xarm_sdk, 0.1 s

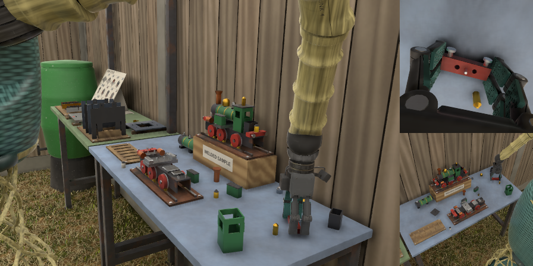R 631 -522 20, 0 1 -100, -77 -64 0, 72. Base. Camera -166 -903 484, 71 65 -26, 68 -73 2
arm.set_servo_cartesian([631.1, -521.9, 19.8, -179.8, 0.3, -50.0])
arm.set_gripper_position(544)
base.move(0.0, 0.0, 0.0)

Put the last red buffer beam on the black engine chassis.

arm.set_servo_cartesian([631.5, -520.6, 39.1, -179.7, 0.2, -50.0])
arm.set_gripper_position(460)
